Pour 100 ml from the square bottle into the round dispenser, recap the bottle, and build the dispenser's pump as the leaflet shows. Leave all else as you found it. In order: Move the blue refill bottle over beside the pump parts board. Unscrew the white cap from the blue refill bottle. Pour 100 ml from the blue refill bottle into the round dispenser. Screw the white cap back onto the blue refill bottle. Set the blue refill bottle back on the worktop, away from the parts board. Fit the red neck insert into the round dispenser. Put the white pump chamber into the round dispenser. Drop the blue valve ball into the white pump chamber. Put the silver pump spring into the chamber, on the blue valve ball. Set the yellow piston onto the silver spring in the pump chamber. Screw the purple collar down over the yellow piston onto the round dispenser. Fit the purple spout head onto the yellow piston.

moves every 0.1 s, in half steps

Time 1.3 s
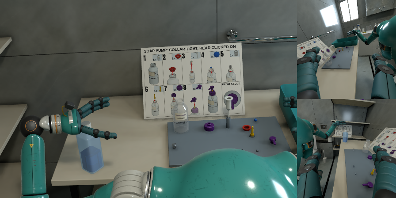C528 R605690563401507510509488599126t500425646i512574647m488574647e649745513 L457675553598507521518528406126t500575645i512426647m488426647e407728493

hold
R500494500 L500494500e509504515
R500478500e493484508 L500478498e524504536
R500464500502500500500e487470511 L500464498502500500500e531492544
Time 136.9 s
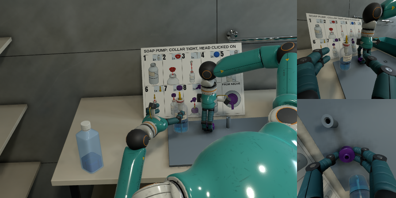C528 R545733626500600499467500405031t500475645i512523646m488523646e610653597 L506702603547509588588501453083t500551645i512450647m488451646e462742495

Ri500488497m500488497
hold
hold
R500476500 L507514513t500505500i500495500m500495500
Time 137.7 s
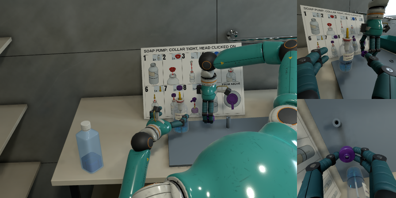C528 R545722626500600500477500403031t500476645i512523646m488523646e611650595 L509711611547509588588500453092t500555646i512446647m488446647e466742497

R490452501500420500500e494488498 L523536542
R488454501500406500500e492490499 L524522544
R484454501500402500500e488492501 L526510544
R482456500500402500500e486492501 L521506540
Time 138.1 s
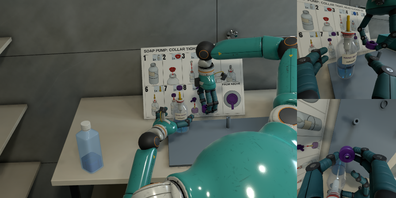C528 R543712626500600500542500409031t500476645i512523646m488523646e610647595 L515716621547509588588501452093t500556646i512446647m488446647e470740503

R482458500500404500500e486492501 L517504532
R482460500500404500500e482492502 L511500517
R482462500498402498500e480492502
R482462500500402498500e480494502
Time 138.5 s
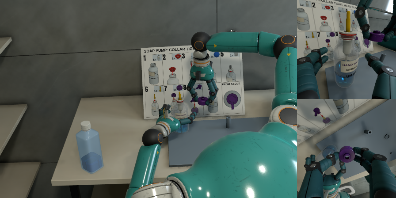C528 R539703626501600499592499461031t500476645i512523646m488523646e606646596 L517717625547509588588500453093t500556646i512446647m488446647e472737506

R480462500500402500500e480494502
R480464500498402500500e478494502
R478464502498402500500e478494502
R478466502500402500500e476494502 L500500502
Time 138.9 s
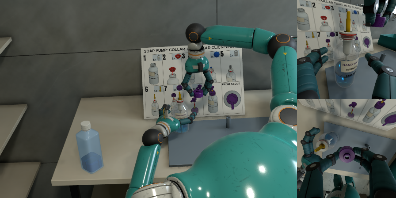C528 R535695627501600499597499525031t500476645i512523646m488523646e601644596 L517716625547509588588500453093t500556646i512446647m488446647e472737506

R478468500500402500500
R478470500500402500500
R478470502498402500500
R476474502498402500500
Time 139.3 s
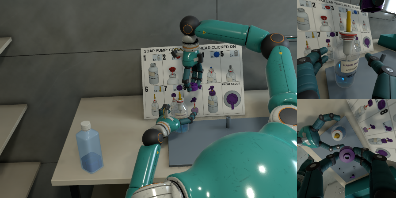C528 R529687627501600500547500588031t500476645i512523646m488523646e595644597 L517716625547509588588500453093t500556646i512446647m488446647e472737506

R474478500500404500500e472494500
R474482500500404500500e470492499
R472484500500402500500
R472494502500406500500
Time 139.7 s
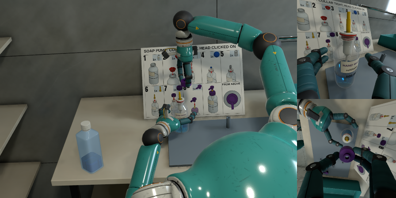C528 R523683627500600500475500597031t500476645i512523646m488523646e589643597 L517716625547509588588500453093t500556646i512446647m488446647e472737506

R472502502498412500500
R474508502500430500500
R480514500500452500500
R490510499500476500500
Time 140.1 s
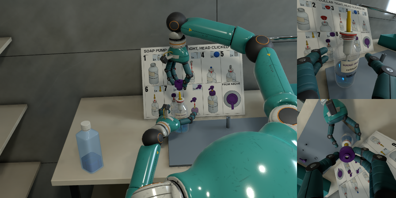C528 R518685627501600500430501571031t500476645i512523646m488523646e583646598 L517717625547509588588500453093t500556646i512446647m488446647e472737506

R496502500500492500500
R500500500
R500500500
Lt500494500i500504500m500504500
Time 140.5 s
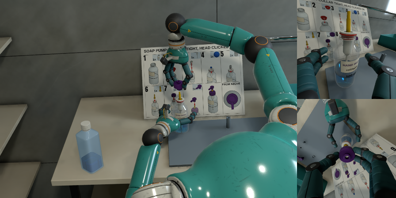C528 R517685627501600500427501569031t500476645i512523646m488523646e583646598 L517716625547509588588500453093t500556646i512446647m488446647e472737506

L504500504i500505500m500505500
L507500509i500505500m500505500
Li500505500m500505500
Li500505500m500505500
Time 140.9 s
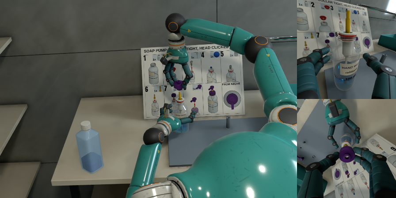C528 R517685627501600500427501569031t500476645i512523646m488523646e583646598 L518716626547509588588501453083t500550646i512450647m488450647e473737507

Lt500499500i500505500m500505500
Lt500497500i500505500m500505500
Lt500496500i500505500m500505500
Lt500496500i500505500m500505500
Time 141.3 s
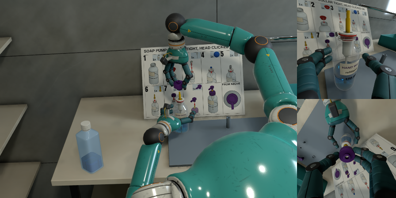C528 R517685627501600500427501569031t500476645i512523646m488523646e583646598 L518716626547509588588500453074t500548646i512457647m488457646e473737507

Lt500497500i500505500m500505500
Lt500497500i500505500m500505500
Lt500496500i500505500m500505500
Lt500495500i500505500m500505500
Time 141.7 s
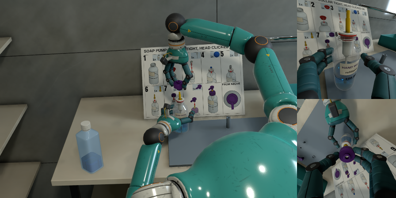C528 R517685627501600500427501569031t500476645i512523646m488523646e583646598 L518716626547509588588500453065t500544646i512462647m488462647e473737507

Lt500495500i500505500m500505500
Lt500495500i500505500m500499500
Lt500495500i500505500m500499500
Lt500495500i500501500
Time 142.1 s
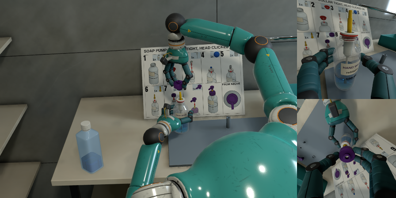C528 R517685627501600500427501569031t500476645i512523646m488523646e583646598 L518716626547509588588500453056t500538646i512467647m488463647e473737507

Lt500495500i500499500
Lt500499500i500501500
R500504500 Lt500492498i500509498m500507499
R502510498 Lt500483496i500517497m500514498
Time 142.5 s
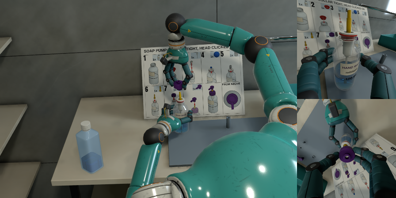C528 R517685627501600500427501569031t500476645i512523646m488523646e583646598 L518716626547509588588500453053t500535645i512466647m488464647e473737507

R502512496 Lt500476493i500522495m500519496
R502510496500500502500
R502510496 Lt500476493i500522495m500519496
R504510498
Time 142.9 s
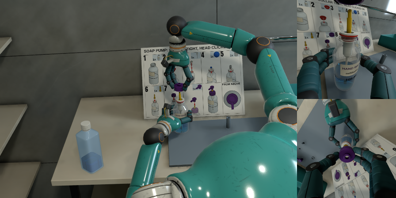C528 R518688626500600500427500569031t500476645i512523646m488523646e585647598 L518716626547509588588500453048t500533645i512469646m488467646e473737507

R502510498
R502510498
R502512496
R500512498e506498499
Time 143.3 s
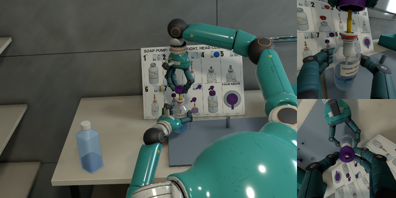C528 R518690626500600500427500569031t500476645i512523646m488523646e586648599 L518716626547509588588500453048t500533645i512469646m488467646e473737507

R500512500
R500510500
R500510500500500502500
R500510500
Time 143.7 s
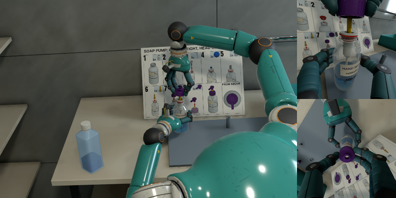C528 R518693626499600500427500569031t500476645i512523646m488523646e587648599 L518716626547509588588500453048t500533645i512469646m488467646e473737507

R500512498
R500512498
R500512500
R500512500
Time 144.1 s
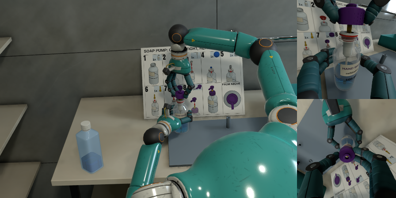C528 R518695626499600500427499569031t500476645i512523646m488523646e588649599 L518716626547509588588500453048t500533645i512469646m488467646e473737507

R500510500
R500510500
R500512500
R502514500
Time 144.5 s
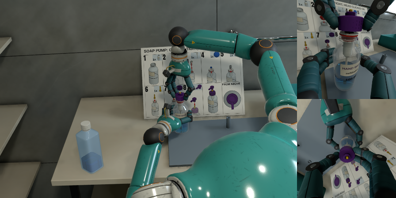C528 R518698626499600500427499569031t500476645i512523646m488523646e588650599 L518716626547509588588500453048t500533645i512469647m488467646e473737507

R500512500
R500510500
R500514500
R500500500500500500500 L500500500
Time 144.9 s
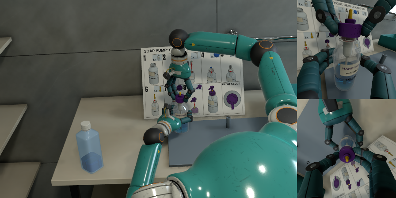C528 R518699626498600500427499569030t500476645i512523646m488523646e588651600 L518716626547509588588500453048t500533645i512469647m488467646e473737507

hold
hold
hold
hold
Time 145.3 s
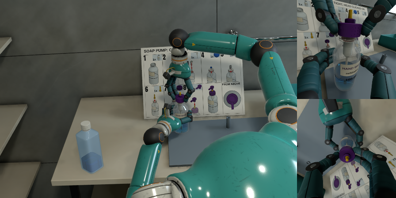C528 R518699626498600500427499569030t500476645i512523646m488523646e588651600 L518716626547509588588500453048t500533645i512469647m488467646e473737507

hold
R500500500500504498500
R502500500500522498500t500523491i500482494m500481493
R500502500500548500500t500529487i500477492m500476491
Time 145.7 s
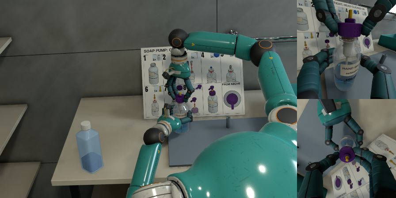C528 R518699626499600500432499574030t500476645i512523646m488523646e588651600 L518716626547509588588500453048t500533645i512469647m488467646e473737507

R500502500500576500500t500530486i500476491m500475490
R500500500498596500500
R500500502498606500500e500490496
R500502502500608500500
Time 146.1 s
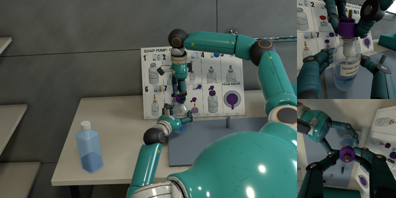C528 R518699626499600500483500599029t500477645i512523646m488523646e588650599 L518716627547509588588500453048t500533645i512469647m488467646e473736507

R500502500500608500500
R502502500500610502500
R502500502500610500500e500490496
R502500502500608500500
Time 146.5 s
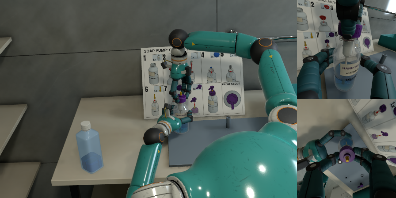C528 R518699626499600500569501573029t500477645i512523646m488523646e588648599 L518717627547509588588501453048t500533645i512469647m488467646e473736507

R502502500500608500500
R502502500500608500500e500488496
R504502502498610500500
R504502500498610500500
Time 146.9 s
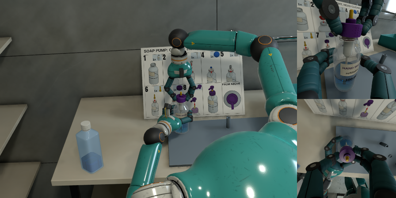C528 R518699626499600500600501500029t500477645i512523646m488523646e588646598 L518716627547509588588501453048t500533645i512469647m488467646e473736507

R502504500500608500500e502488494
R502504500500608500500
R504504500498610498500
R504504500498610500500
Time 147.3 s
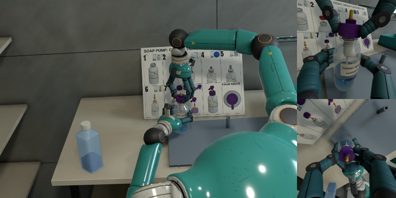C528 R518699626499600500568501427029t500477645i512523646m488523646e588643597 L518716626547509588588501453048t500533645i512469647m488467646e473737507

R504504498500608500500
R504504498498608498500e499486494
R502504498498608498500
R502504498498608500500
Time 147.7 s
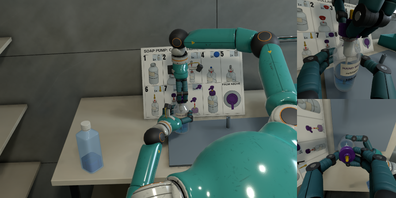C528 R519699626499600501493501400029t500477645i512523646m488523646e587641596 L518716626547509588588501453048t500533645i512469647m488467646e473736507

R502504498498610500500
R502504498498610500500e497484492
R500504498500608500500
R500502498498606500500
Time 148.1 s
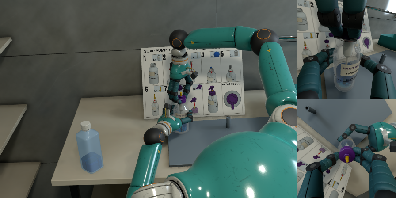C528 R519700626499600500429499430029t500477645i512523646m488523646e587638595 L518716626547509588588501452047t500533645i512470647m488467646e473737507

R502500498498600500500
R502500498498588500500
R500502498500554500500
hold
